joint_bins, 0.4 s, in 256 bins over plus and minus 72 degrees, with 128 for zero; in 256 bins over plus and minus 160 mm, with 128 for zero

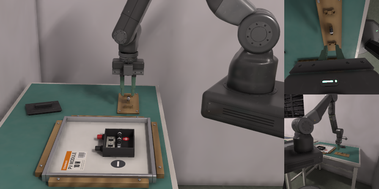R joints -18 53 102 1 25 74, 477 69 799, 0 0 -100, -83 -55 0, 26. Torso joints 492. Camera -232 1139 1299, 48 -80 -37, -85 -53 3

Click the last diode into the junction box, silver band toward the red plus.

138 132 123 128 129 118 59 128
